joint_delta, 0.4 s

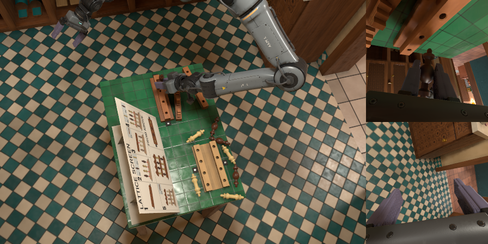R joints -41 5 -1 122 10 -31 114, 350 -297 921, 76 -13 -64, 55 -40 73, 94. L joints -5 65 -56 121 -20 -8 -2, 213 140 902, 14 -70 -70, 96 -7 27, 26. Torso joints 576. Base. Camera 741 594 2156, -34 -20 -92, -66 75 8

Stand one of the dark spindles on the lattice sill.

R500500500500499500501500 L553423485479353469656474 B500500500
